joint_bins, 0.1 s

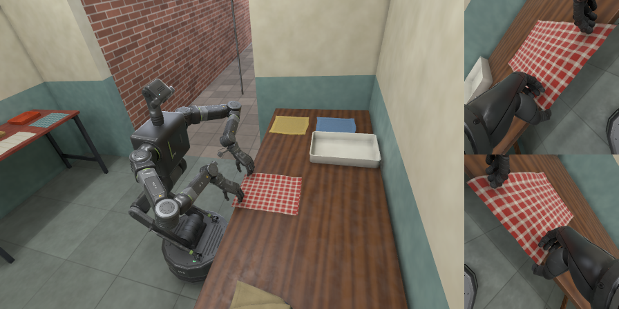R joints 78 44 -91 126 41 -77 69, 413 -104 35, -5 -7 -100, 95 30 -7, 42, tips 15 18 124, 21 75 125, 4 76 125, -13 76 122, -27 78 109. L joints 81 45 -94 127 42 -74 70, 413 110 35, -5 7 -100, -95 31 7, 43, tips 15 -18 124, 21 -76 126, 4 -76 125, -13 -76 122, -27 -78 109. Torso joints 253. Base. Camera 819 -955 986, -33 75 -58, 94 31 -13

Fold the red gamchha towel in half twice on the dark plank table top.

124 129 127 133 113 125 138 116 128 128 128 128 128 128 128 128 128 128 128 128 128 128 128 123 129 127 133 113 124 138 114 128 128 128 128 128 128 128 128 128 128 128 128 128 128 128 128 128 128 128
